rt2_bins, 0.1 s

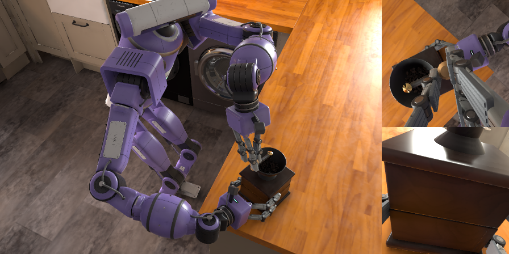R 579 -286 55, 36 90 -25, 93 -37 1, 115. L 552 -323 267, 25 -22 -94, -59 -81 3, 16. Camera 698 -891 1053, -34 57 -74, 89 44 -7

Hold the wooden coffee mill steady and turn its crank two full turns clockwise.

0 128 128 128 128 128 128 44 128 127 129 127 127 129 228
